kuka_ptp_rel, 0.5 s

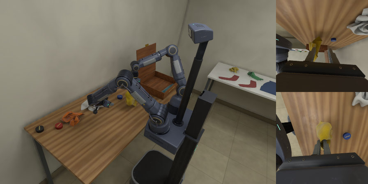R joints -24 37 14 93 -27 66 -39, 428 9 225, 0 0 -100, 100 0 0, 9. L joints 15 38 -15 90 42 74 -137, 481 231 173, 4 -81 -59, 100 3 3, 44. Torso joints 592. Base. Camera -261 1013 1006, 44 -71 -55, -80 -59 11

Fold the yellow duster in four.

R: PTP_REL {A1 -0.11, A2 -3.22, A3 1.11, A4 -7.75, A5 2.06, A6 10.31, A7 -3.80}
R: GRIP(4.7)
L: PTP_REL {A1 5.86, A2 4.21, A3 4.31, A4 2.61, A5 5.24, A6 5.60, A7 -6.84}
